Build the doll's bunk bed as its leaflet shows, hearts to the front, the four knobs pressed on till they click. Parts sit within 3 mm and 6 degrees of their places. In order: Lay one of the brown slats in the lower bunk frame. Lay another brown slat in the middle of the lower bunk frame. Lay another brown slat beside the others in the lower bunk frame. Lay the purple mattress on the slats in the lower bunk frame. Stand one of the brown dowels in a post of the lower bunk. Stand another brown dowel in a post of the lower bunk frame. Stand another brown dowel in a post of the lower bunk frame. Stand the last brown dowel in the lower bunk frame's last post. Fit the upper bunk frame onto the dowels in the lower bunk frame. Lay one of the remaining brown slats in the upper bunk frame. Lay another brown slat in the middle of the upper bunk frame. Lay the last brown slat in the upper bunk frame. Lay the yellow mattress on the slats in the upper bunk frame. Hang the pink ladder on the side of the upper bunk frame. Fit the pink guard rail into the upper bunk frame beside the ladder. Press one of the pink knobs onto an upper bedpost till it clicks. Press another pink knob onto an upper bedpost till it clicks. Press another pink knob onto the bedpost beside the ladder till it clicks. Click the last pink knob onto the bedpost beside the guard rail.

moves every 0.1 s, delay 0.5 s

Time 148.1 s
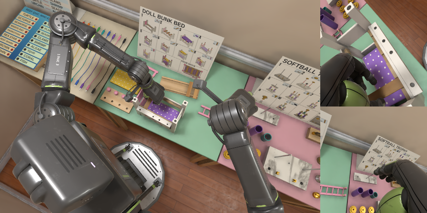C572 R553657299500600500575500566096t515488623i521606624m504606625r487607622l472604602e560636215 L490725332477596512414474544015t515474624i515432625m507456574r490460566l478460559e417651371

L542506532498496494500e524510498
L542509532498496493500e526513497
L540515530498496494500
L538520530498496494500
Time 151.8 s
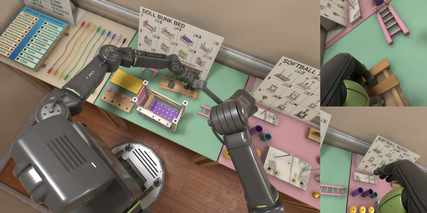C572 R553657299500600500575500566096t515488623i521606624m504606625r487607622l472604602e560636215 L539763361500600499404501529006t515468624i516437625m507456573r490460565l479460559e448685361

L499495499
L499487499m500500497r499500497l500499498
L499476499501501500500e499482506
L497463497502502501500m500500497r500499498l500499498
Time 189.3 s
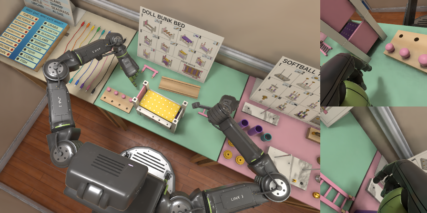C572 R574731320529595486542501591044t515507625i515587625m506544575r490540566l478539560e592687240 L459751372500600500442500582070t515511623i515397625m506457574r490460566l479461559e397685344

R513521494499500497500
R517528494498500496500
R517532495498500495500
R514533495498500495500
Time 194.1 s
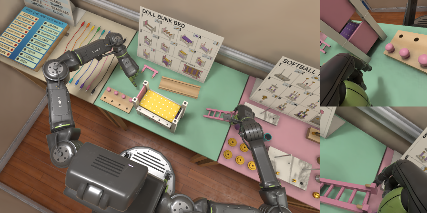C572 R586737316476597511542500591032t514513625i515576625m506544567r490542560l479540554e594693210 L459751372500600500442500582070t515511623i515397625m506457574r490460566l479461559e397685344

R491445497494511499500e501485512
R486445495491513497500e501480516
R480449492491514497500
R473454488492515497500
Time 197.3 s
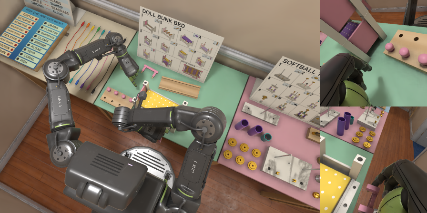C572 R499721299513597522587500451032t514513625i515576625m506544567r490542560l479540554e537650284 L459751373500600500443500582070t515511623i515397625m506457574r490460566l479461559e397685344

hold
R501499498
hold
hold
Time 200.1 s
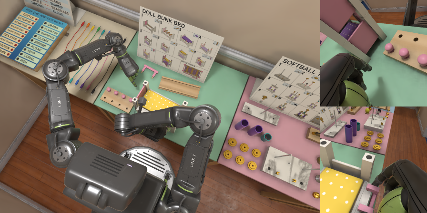C572 R502727302522589539587500450032t515514624i515575625m506544563r489543556l478542551e535657290 L459751372500600500442500582070t515511623i515397625m506457574r490460566l479461559e397685344

Rt500503500i500497500
Rt500499500i500501500
Rt500497500i500503500
Rt500495500i500506500m500500501
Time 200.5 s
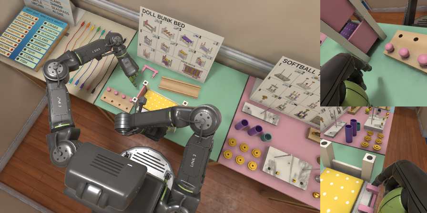C572 R502727302522589539587500450032t515514624i515575625m506544563r489543556l478542551e535657290 L459751372500600500443500582070t515511623i515397625m506457574r490460566l479461559e397685344

Rt500494500i500509500m500499505r500500503l501499504
Rt501494500i500506500m500500506r500498506l500499503
Ri500502500m500500506r500499504l501497504
Rt501500500m500500506r500498505l500499504
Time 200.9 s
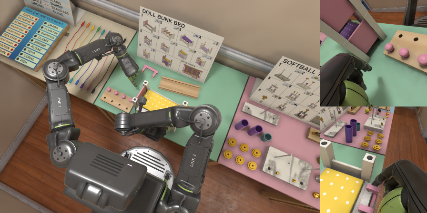C572 R502727302522589539587500450034t514512624i515577626m506544563r489543556l478542551e535657290 L459751373500600500443500582070t515511623i515397625m506457574r490460566l479461559e397685344

Rl501499504
Rt500502500m500500503r500498503
Rr500500502l501500502
hold
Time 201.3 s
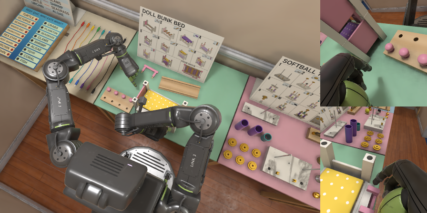C572 R502727302523589539587500450044t515506624i515585626m506544568r490542560l478540554e535657290 L459751373500600500443500582070t515511623i515397625m506457574r490460566l479461559e397685344

R500497498t500502500 L501497499i500501500
R499491495500501500500r500500501 L504492502501498500500t500496501i500505501m500500499r500500499
R499483493501503501500t500502500 L509487505501495499500t500497501i500499500m500500501r500499500
R503474493502508504500e508482487 L517486510502492499500t500495501i500501500m500500499
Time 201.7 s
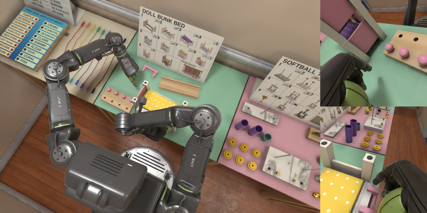C572 R502727302522589539587500450043t515507624i515585626m506544574r490540565l479539559e535657290 L459751373500600500442500582070t515511623i515397625m506457574r490460566l479461559e397685344

R509468493503513506500e513469475 L525489516503488498500t500499500i500494498m500500501r500500501
R519467493504517508500e520463465 L534495522503484497500t500501500i500496499
R527471493505520510500e527466459 L537501524504482497500
R534479494505521511500e533477460 L534507522504484497500t500501500
R537485494505522511500e534486460 L527512518503487497500
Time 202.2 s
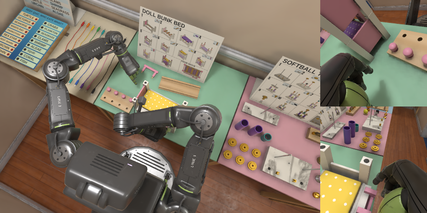C572 R501721301523589539585501447041t515509624i515585626m506544574r490540566l479539560e537653286 L461748375501600501438500579064t515509624i515402626m506457574r490460566l479461559e399683345

R537490495505523510500e533493462 L518514512502491498500
R537493495505523510500e535502467 L509513506502494499500
R537496496505523511500e537510470 L504507502
R538498496505523511500 L501502499
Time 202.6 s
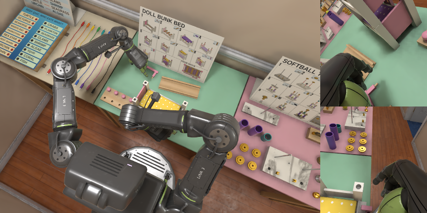C572 R510709298521590539566516427041t515509624i515585626m506544574r490540566l479539560e548639269 L476747385504600506422499562066t515509624i515399625m506457575r490460566l479461559e409685346

R538501496505523510500
R538505496505522510500
R537511496504522510500
R535517496504522509500
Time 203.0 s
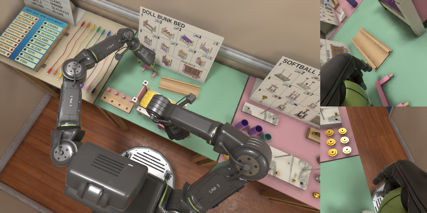C572 R527705296520590538534530411041t515509624i515585626m506544574r490540566l479539560e564639254 L483753390505599509414500552066t515509624i515398625m506457575r490460566l479461559e413688347

R527524497504519508500
R518528497504516507500
R509523498502512505500
R504516499501508503500
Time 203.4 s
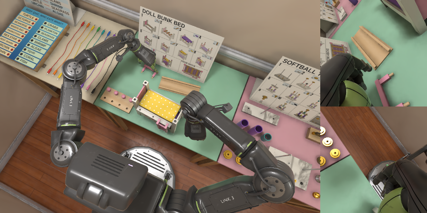C572 R543707295518590539496540408041t515509624i515585626m506544574r490540566l479539560e578648241 L483753389505599509415500552066t515509624i515398625m506457575r490460566l479461559e413689347

R500507500
R499501499
R499499499
hold
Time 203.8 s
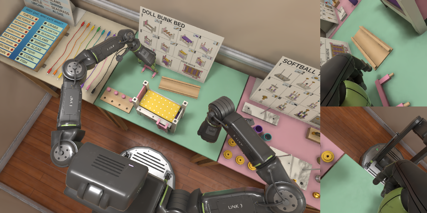C572 R554718294518591538466542416041t515509624i515585626m506544574r490540566l479539560e585658233 L483753389505599509415500552066t515509624i515398625m506457575r490460566l479461559e413689347

hold
hold
R498499499
hold
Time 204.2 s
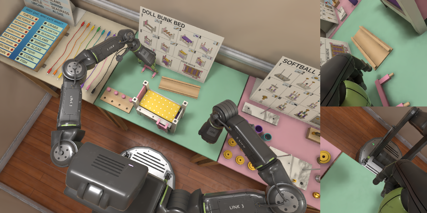C572 R555721294518591538462542418041t515509624i515585626m506544574r490540566l479539560e586659233 L483753389505599509415500552066t515509624i515398625m506457575r490460566l479461559e413688347

hold
L499500499
R499499500 L499505498
L499512497
L499519497500500499500
L499522498
L499519498
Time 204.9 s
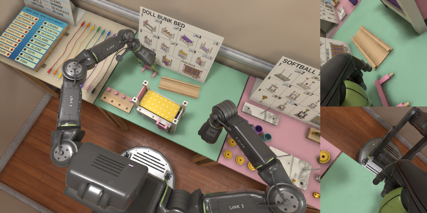C572 R554721294518591538462542418041t515509624i515585626m506544574r490540566l479539560e586659233 L483753389505599509415500552066t515509624i515398625m506457575r490460566l479461559e413689347

L500514499
hold
L500501499
hold
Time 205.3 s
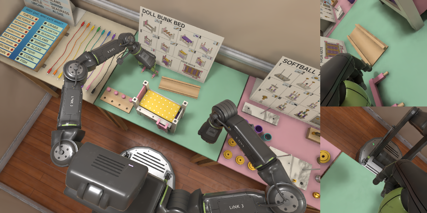C572 R554721294518591538462542418041t515509624i515585626m506544574r490540566l479539560e586659233 L483761389506599509415500552066t515509624i515398625m506457575r490460566l479461559e413693347

Lt500495500i500505500
hold
Lt500495500i500505500
Lt500495500i500505500
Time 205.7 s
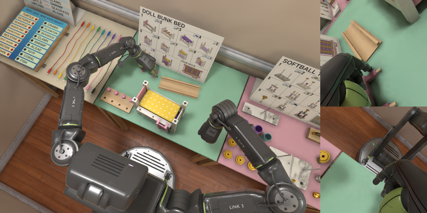C572 R554721294518591538462542418041t515509624i515585626m506544574r490540566l479539560e586659233 L483765388506599509415500552066t515509624i515398625m506457575r490460566l479461559e414695347

Lt500495500i500506500
Lt500495500i500506500
Lt500498500i500503500
Lt500492501i500508501m500500498r500500498l500499499
Lt500486501i500513501m500500497r500500497l501500497
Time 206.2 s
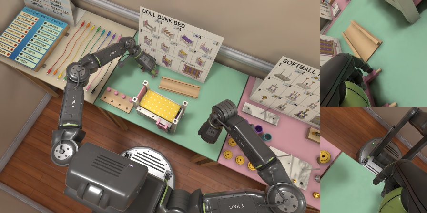C572 R554721294518591538462542418041t515509624i515585626m506544574r490540566l479539560e586659233 L483765388506599509415500552057t515502624i515405625m506457575r490460566l479461559e414695347

Lt501484501i501516501m500500497r500500497l501499497
Lt501483501i501517501m500500497r500500497
Lm500500497r500500497l501499498
Lm500500497r500500497l500500498
Lm500500497r500500497l500500498
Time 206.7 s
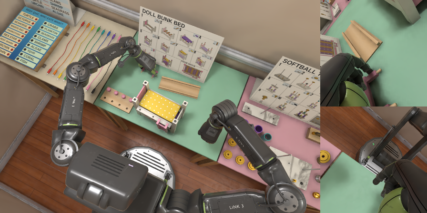C572 R554721294518591538462542418041t515509624i515585626m506544574r490540566l479539560e586659233 L483765388506599509415500552053t515500624i515408625m506457573r490460565l479461558e414695347

hold
Lt500484500m500500497r500499497l500499498
L499498499
L499491499m500500497r500499498l500499498
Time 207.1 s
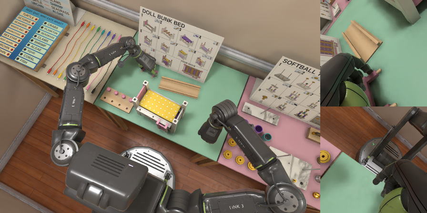C572 R554721294518591538462542418041t515509624i515585626m506544574r490540566l479539560e586659233 L483765388506599509415500552052t515500625i515408625m506457569r490460561l479460555e414695347

L499480498501500498500
L497467494505502493500m500499498r500499498l500499499
L495458489510504488500
L492453484514505484500
L491451481516506481500m500499499r499499499
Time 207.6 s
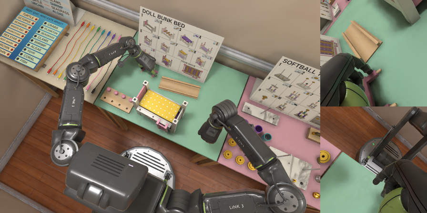C572 R554721294518591538462542418041t515509624i515585626m506544574r490540566l479539560e586659233 L483764388506599509415500552052t515500624i515408625m506456565r490459558l478459552e413694347

L492452480517507480500
L492455480518507480500
L492456480518506480500
R500499499 L492457480519506481500
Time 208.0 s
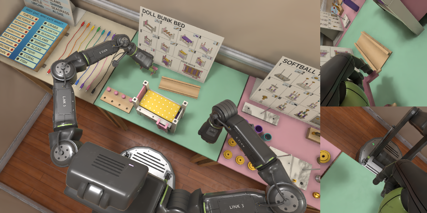C572 R554721294518591538462542418041t515509624i515585626m506544574r490540566l479539560e586659233 L482747385523595522418507557053t515500624i515408626m506456563r490458556l478458551e396687344

L492457479519505482500
L492456479519505482500
L493457480518504484500
L494461481515503486500
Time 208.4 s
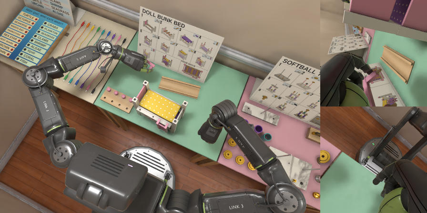C572 R554721294518591538462542418041t515509624i515585626m506544574r490540566l479539560e586659233 L479726377552575542427513567053t515500624i515408626m506455562r489458556l478458551e375686336

L496470484511502490500
L497481489507501494500
L498490494503501497500
hold
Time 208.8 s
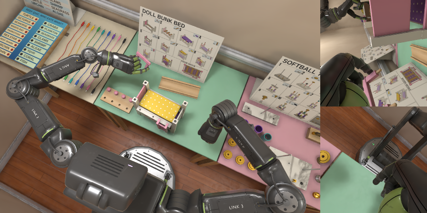C572 R554721294518591538462542418041t515509624i515585626m506544574r490540566l479539560e586659233 L476706369571544555435511575053t515500624i515408626m506455562r489458556l478458551e362690326

hold
hold
hold
B498494505
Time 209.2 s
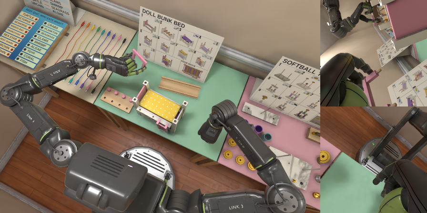C572 R554721294518591538462542418041t515509624i515585626m506544574r490540566l479539560e586659234 L475696364576529558438509578053t515500624i515408626m506455562r489458556l478458551e358691322

B494484515
L502498497501500500500 B491472525
B488461534
B485452542
B483446548
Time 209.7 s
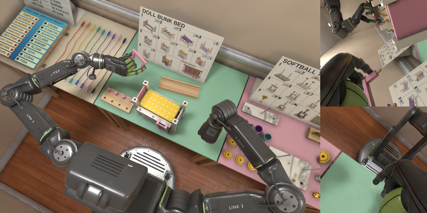C572 R554721294518591538462542418041t515509624i515585626m506544574r490540566l479539560e587659234 L475696364576529558438509578053t515500624i515408626m506455562r489458556l478458551e358691321

B482442552
B482439554
B482439554
B483442551
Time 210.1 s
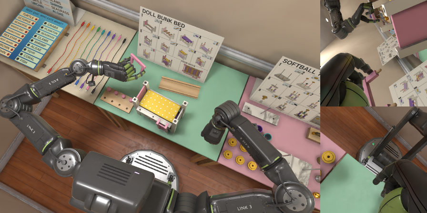C572 R559721292515591539469542415041t515509624i515585626m506544574r490540566l479539560e599660234 L474696355571529564431509572053t515500624i515408626m506455562r489458556l478458551e363691299

B484446548
B486453542
L499500501 B488462534
B491473524
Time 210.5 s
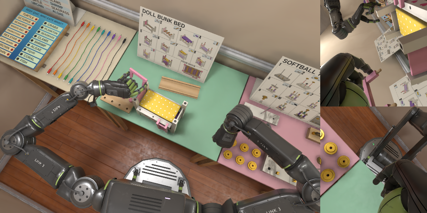C572 R570720290509591541483542411041t515509624i515585626m506544574r490540566l479539560e618659240 L476696338560529575421508560053t515500624i515408626m506455562r489458556l478458551e375691265

R497499501500500500500 B494484515
hold
hold
R498499500
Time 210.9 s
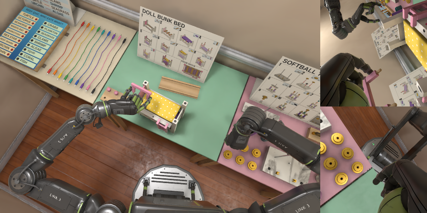C572 R580721289502591542496542409041t515509624i515585626m506544574r490540566l479539560e633659246 L480696323549529582413508549053t515500624i515408626m506455562r489458556l478458551e389691239

hold
hold
hold
hold
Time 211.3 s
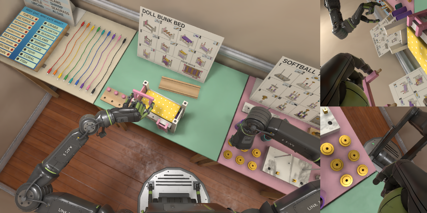C572 R582721289501591542499542409041t515509624i515585626m506544574r490540566l479539560e636659247 L481696320546529584411508545053t515500624i515408626m506455562r489458556l478458551e392691234

hold
L500497493502500499500
L501496486505500499500
L502503483507501498500
